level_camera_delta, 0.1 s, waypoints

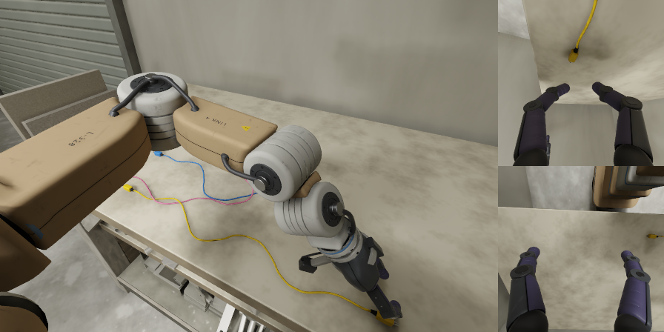R 487 277 15, 0 100 0, -88 0 47, 126, tips 0 -74 146, 0 74 147. L 230 406 187, 66 75 -7, 10 0 99, 35, tips 0 26 146, 0 -26 146. Base. Head 28 38. Camera 495, 0 62 79, 100 0 0

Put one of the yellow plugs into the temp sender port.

R500500500500500500500t500500500i500500500 L500520490500509500501t500500500i500500500 B500500500
